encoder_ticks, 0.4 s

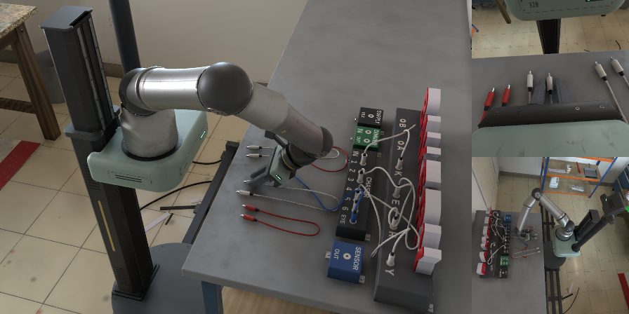R joints 39 60 50 117 -35 75 37, 324 7 838, -71 -2 -71, -3 100 0, 21. Torso joints 532. Base. Camera 589 -947 1764, -24 72 -65, 96 28 -4
2488,2731,2612,3381,1647,2900,2470,21,532,0,0,2048

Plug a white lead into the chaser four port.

2487,2733,2610,3380,1645,2898,2470,0,532,0,0,2048
